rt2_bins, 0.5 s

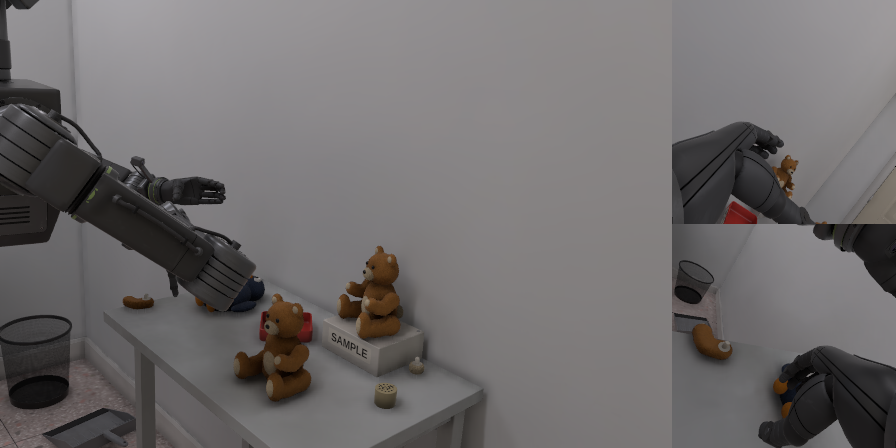R 397 132 80, 9 5 -99, 60 79 10, 48, tips 13 9 104, 17 70 105, 3 70 105, -10 71 102, -23 72 92. L 446 148 278, -8 -100 -2, -98 8 -18, 81, tips 13 11 103, 18 -89 104, 4 -90 105, -10 -90 102, -23 -88 86. Base. Camera -42 -1082 562, 55 80 -25, 83 -55 6

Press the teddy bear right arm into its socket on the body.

0 95 181 123 121 140 143 103 128 128 128 128 128 128 128 128 128 128 128 128 128 128 128 128 132 130 126 127 128 0 128 128 128 128 128 128 128 128 128 128 128 128 128 128 128 128 128 128
